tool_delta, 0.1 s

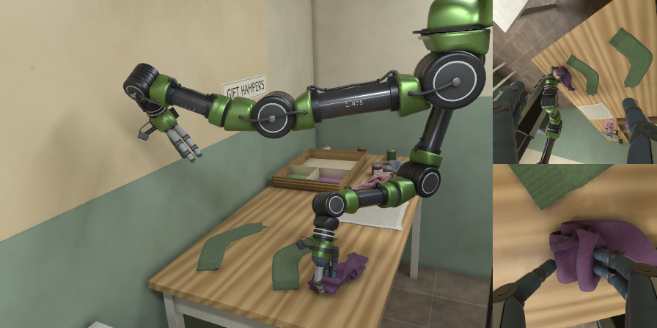R 178 691 1003, 7 99 11, 51 -13 85, 49, tips 0 -33 145, 12 33 146, -12 33 146. L -187 283 1060, 47 88 -1, -37 21 91, 126, tips 0 75 145, 12 -74 146, -12 -74 146. Base. Camera 1500, -2 29 96, 100 8 0

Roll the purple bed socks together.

R500492499498500500503t500498501i500501500m500502500 L500500500t500500500i500500500m500500500 B500500500
